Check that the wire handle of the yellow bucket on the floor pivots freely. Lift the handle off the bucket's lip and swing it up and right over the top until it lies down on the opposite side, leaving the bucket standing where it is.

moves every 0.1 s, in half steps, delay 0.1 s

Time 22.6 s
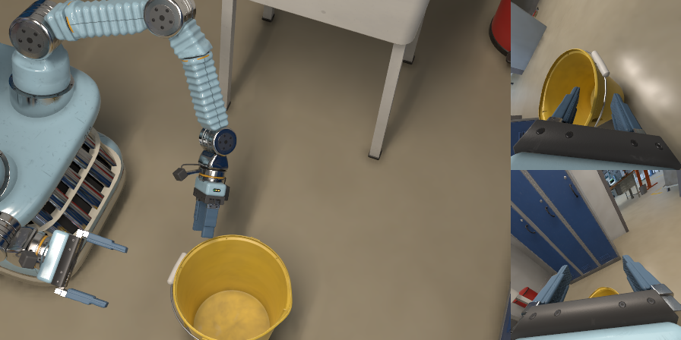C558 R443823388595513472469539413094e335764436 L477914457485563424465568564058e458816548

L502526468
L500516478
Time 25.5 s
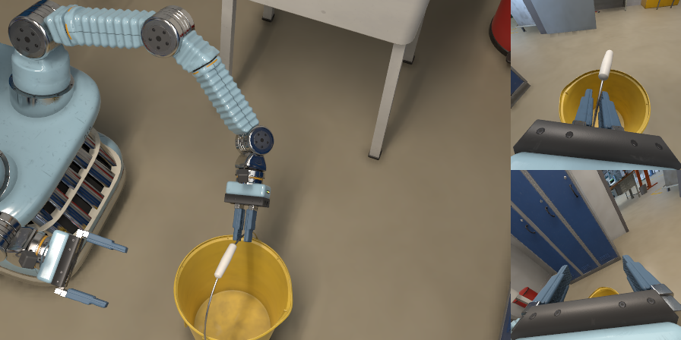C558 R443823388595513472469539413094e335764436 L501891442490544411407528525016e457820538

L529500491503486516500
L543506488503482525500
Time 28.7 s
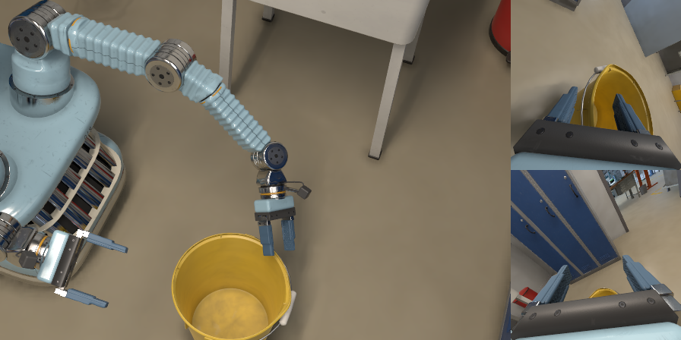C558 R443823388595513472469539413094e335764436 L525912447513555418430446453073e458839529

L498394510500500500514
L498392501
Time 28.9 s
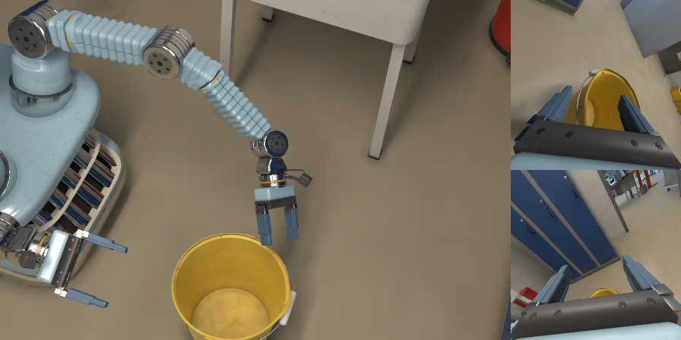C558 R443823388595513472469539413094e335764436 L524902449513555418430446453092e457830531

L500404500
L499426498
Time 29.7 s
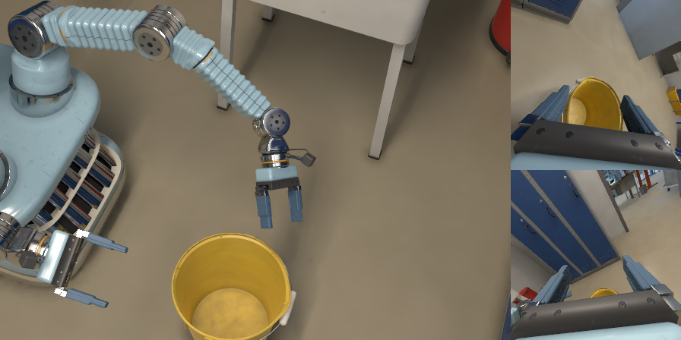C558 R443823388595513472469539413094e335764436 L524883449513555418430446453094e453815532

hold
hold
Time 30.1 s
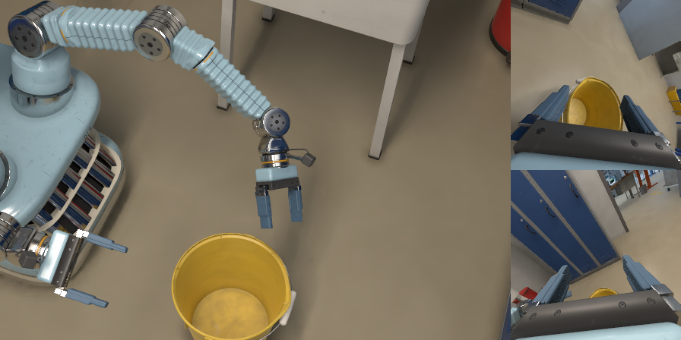C558 R443823388595513472469539413094e335764436 L524883449513555418430446453094e454815532

hold
hold
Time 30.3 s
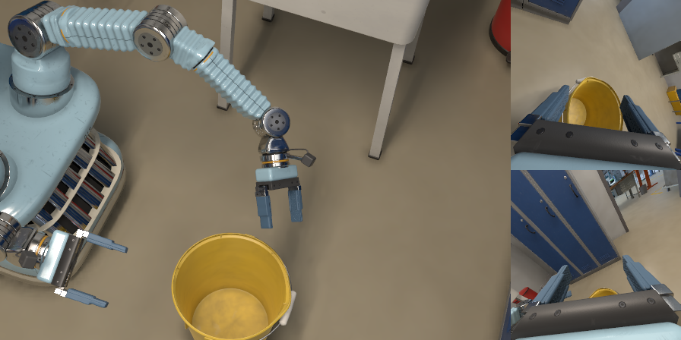C558 R443823388595513472469539413094e335764436 L524883449513555418430446453094e454815532

done
